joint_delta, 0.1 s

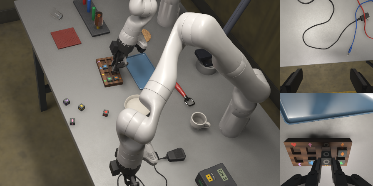R joints 30 35 -20 116 51 30 88, 422 -63 921, 26 -1 -96, 5 100 0, 19. L joints 8 44 43 80 -31 68 -141, 583 475 1006, 0 0 -100, 0 100 0, 85. Camera 879 968 2173, -31 -54 -78, -93 36 12

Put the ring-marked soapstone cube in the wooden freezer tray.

R503500504503506494494490
